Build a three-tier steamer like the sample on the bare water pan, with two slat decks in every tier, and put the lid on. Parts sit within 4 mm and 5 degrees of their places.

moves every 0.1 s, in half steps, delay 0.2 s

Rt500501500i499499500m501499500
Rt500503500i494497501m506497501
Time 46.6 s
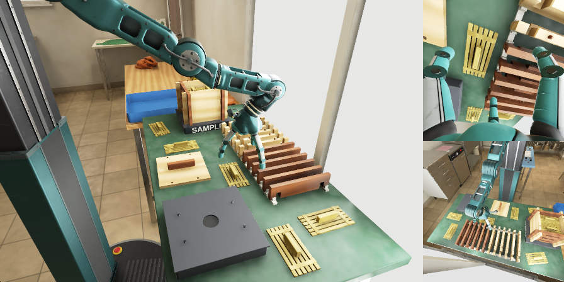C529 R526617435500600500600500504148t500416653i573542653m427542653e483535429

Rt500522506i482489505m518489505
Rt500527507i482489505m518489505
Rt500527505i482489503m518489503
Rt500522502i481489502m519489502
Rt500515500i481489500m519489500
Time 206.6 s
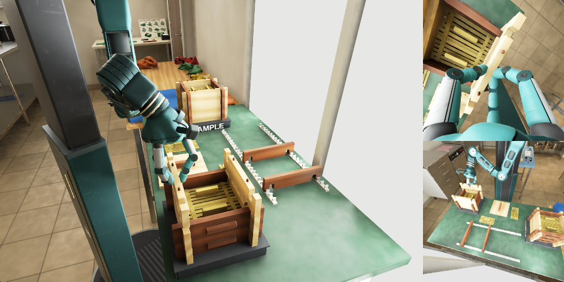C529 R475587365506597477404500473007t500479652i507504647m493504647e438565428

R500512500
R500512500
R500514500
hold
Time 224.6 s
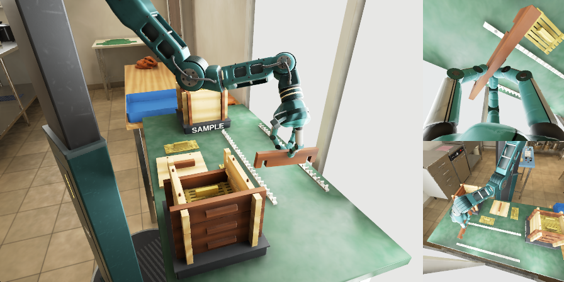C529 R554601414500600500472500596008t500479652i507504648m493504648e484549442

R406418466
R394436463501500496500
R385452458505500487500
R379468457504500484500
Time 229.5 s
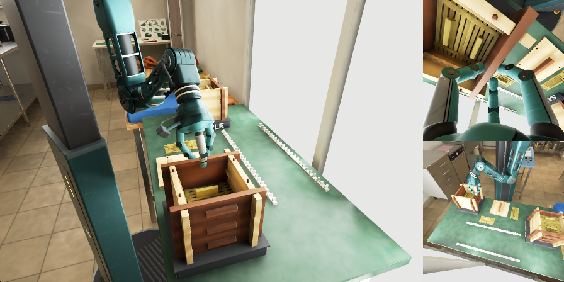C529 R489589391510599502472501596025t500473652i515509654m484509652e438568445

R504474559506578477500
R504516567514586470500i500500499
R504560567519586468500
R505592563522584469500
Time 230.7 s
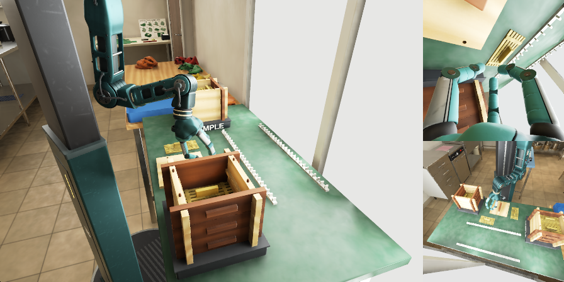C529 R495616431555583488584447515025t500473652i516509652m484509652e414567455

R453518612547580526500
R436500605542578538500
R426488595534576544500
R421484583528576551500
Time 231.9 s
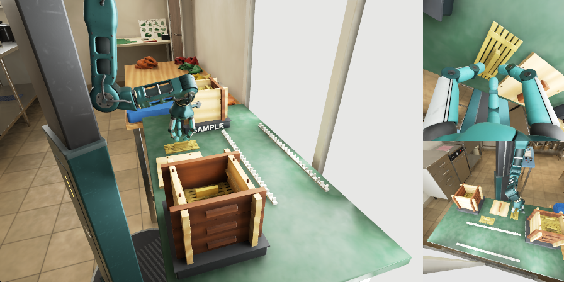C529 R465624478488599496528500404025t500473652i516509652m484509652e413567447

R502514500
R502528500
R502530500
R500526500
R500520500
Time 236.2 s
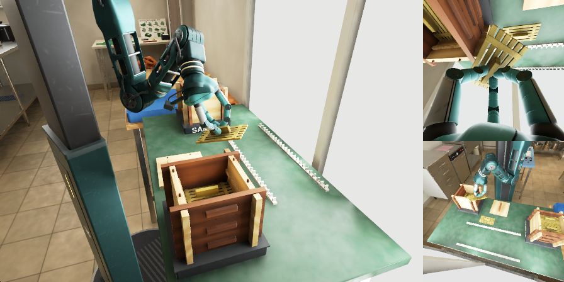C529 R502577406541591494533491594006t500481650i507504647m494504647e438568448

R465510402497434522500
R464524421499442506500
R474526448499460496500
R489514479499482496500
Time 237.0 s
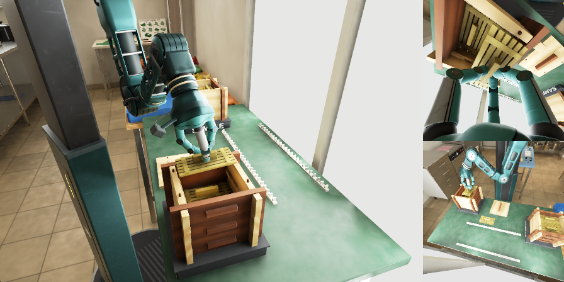C529 R492580380519598508472497596006t500481650i507504647m494504647e446565432

hold
hold
hold
R500512498500500498500
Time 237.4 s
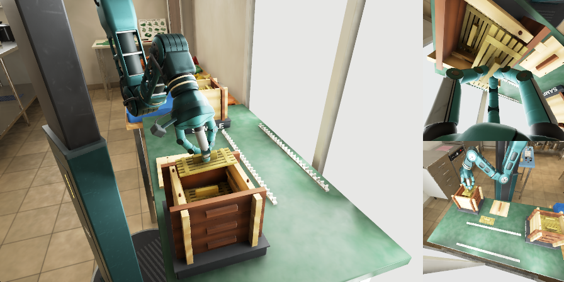C529 R492580380519598507473498596006t500481650i507504647m494504647e445565433

R501524496500498498500
R497522497
R496516499
R498516501
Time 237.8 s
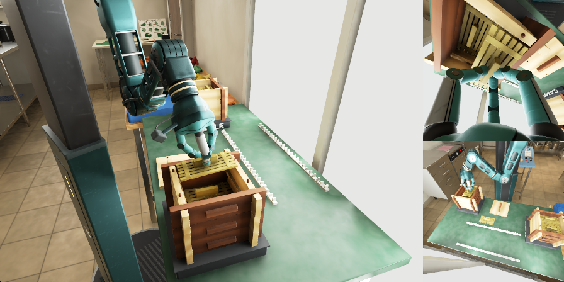C529 R492583379520598508472498596006t500481650i507504647m494504647e444566434

R500518502
R501520502499500504500
R503524505498500510500
R503524503497500512500
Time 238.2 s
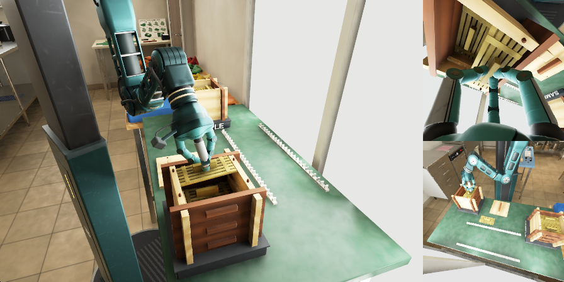C529 R492587379520598508472498596006t500481650i507504647m494504647e443566436

R504524501498500510500
R502524500499500506500
R500522500
R500512502
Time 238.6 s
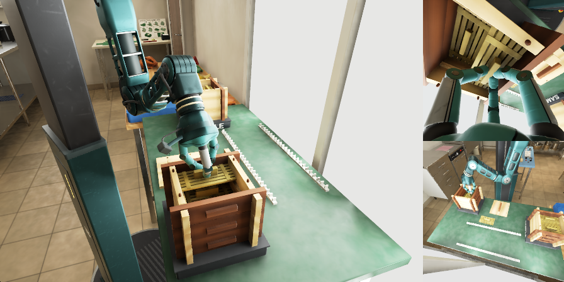C529 R492592380512599506472498596006t500481650i507504647m494504647e443567437

hold
R500502500
hold
Rt500508495i503502500m497502500
Rt500492500i507504499m493504499
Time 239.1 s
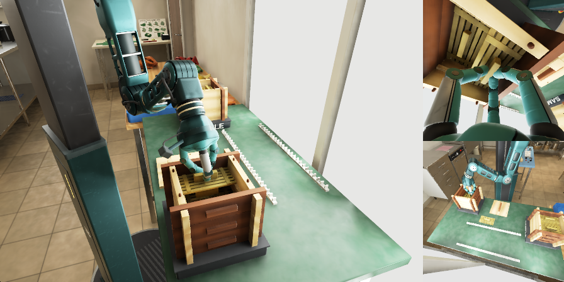C529 R492595380512599506472498596006t500481650i507504647m494504647e442567438

Rt500489500i507504499m493504499
Rt500488501i507504499m493504499
Rt500495501i508505502m492505502
Rt500501501i503502504m496502504
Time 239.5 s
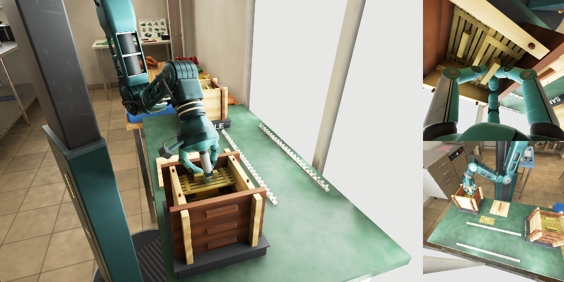C529 R492595380512599506472498596017t500475650i511507646m489506646e442567438

Rt500504501i497499502m501500503
Rt500504501i493496501m502499503
Ri496497502
Rt500501501i501500503m500500502
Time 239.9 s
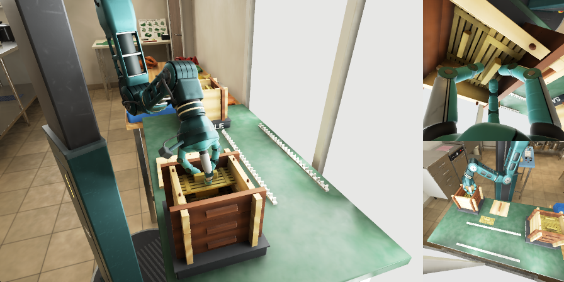C529 R492595380512599506472498596028t500472651i516509649m483510649e442567438

Rt500499501i503502503
Rm500500501
hold
R500496500i502501501
R500472500i503502501
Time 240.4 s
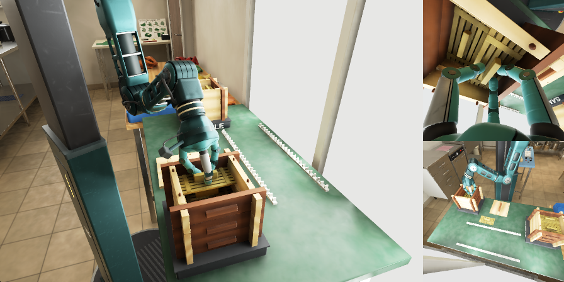C529 R492595380512599506472498596024t500473652i514508652m484509652e442567438

R500446502500502502500i502501501
R494426517497518505500i501500500
R484424537494536507500i499500500
R475452564491554502500
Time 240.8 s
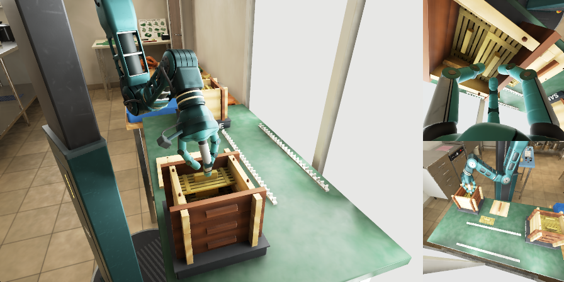C529 R492587380511599505474498597026t500473653i517510653m484509652e444566436

R466490586491568494500
R458530592494578484500
R456562584496582476500
R461590564503584472500
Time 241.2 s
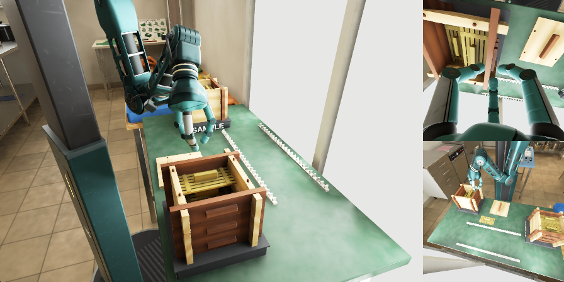C529 R487580395513599494517504598026t500473653i516509653m484509652e444567442

R466610543510586468500
R476620523519586468500
R483618510522586471500
R491604504523586473500
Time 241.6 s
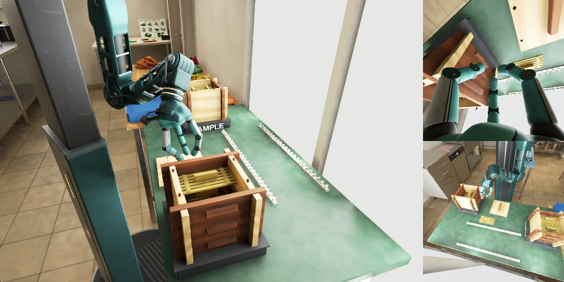C529 R479600407528595484572491569026t500473653i516509653m484509652e423568456

R495584503523586475500
R503562505521588474500
R511544507521588474500
R518524509521586472500
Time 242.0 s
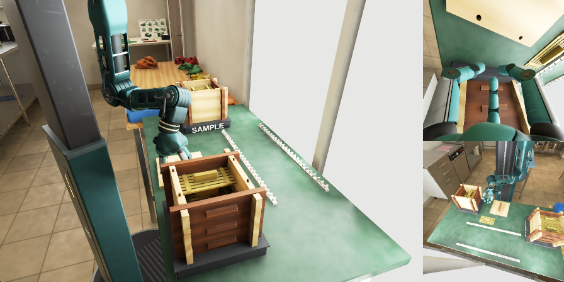C529 R477621408535591479594466509026t500473653i516509653m484509652e419567459

R526510513522586471500
R531500516525584473500
R535494517531584477500
R540490521537584485500
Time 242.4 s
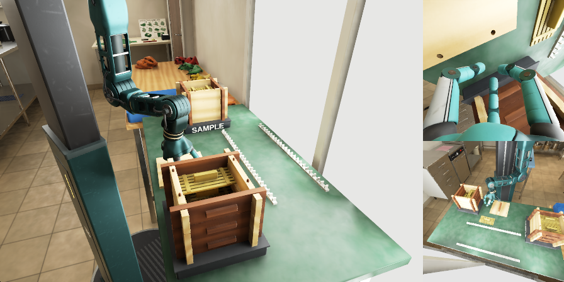C529 R481626410537588471575453453026t500473653i516509653m484509652e421568459

R543490525541582492500
R546488528544580499500
R548488529544580505500
R550490529540584506500
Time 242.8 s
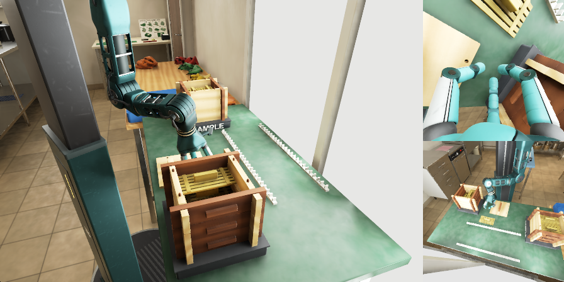C529 R489625415529592472524465409026t500473653i516509653m484509652e425568456

R552494532533586506500
R552496532528588505500
R550498529521590505500
R549500527517590504500
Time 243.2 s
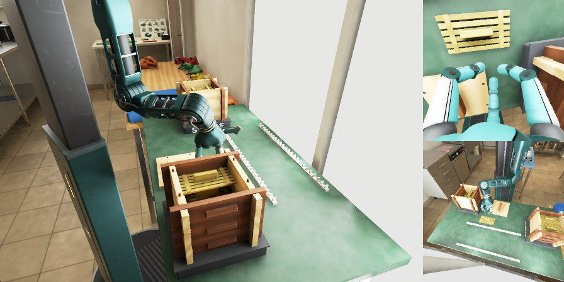C529 R501623423509599490457495410026t500473653i516509653m484509652e432569450

R547500524514588503500
R540502521507578504500
R533502515503560503500
R520502509502534500500
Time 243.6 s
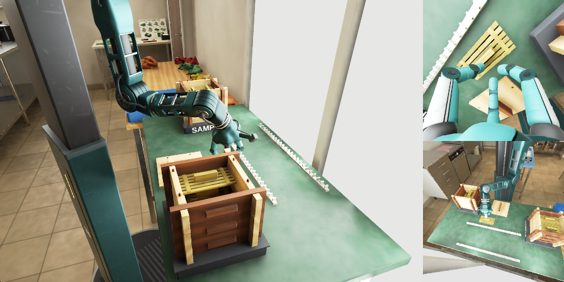C529 R511623429501600499410500456026t500473653i516509653m484509652e434569450

hold
hold
hold
hold
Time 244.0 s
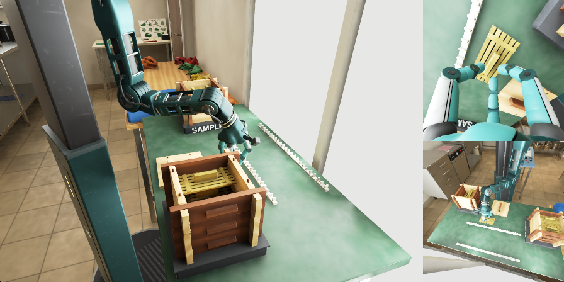C529 R514624431499600501403499476026t500473653i516509653m484509652e436568450

hold
R498514500
R496526499498500500500
R498530500
R500528500
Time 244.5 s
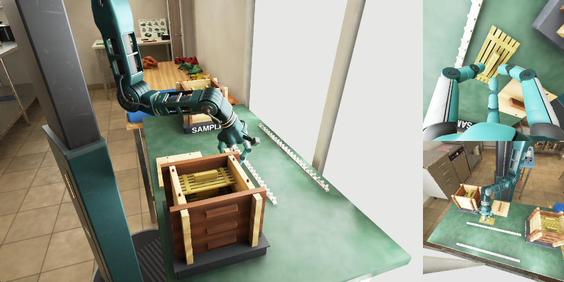C529 R514625431500600500403500475026t500473653i516509653m484509652e435568450

R500522500
R500514500
hold
hold
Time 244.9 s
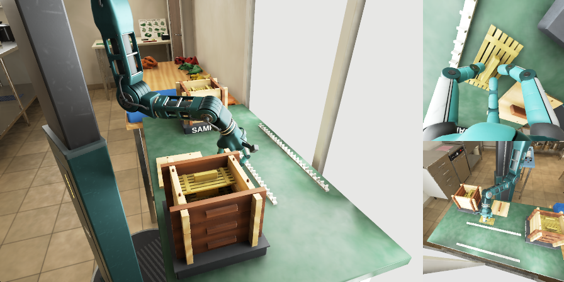C529 R514631431500600500403500475026t500473653i516509653m484509652e435568450

hold
Rt500512501i486492493m513492494
Rt500522493i484491491m516491491
Rt500529483i485491490m515491490
Rt500528482i485492489m515492489
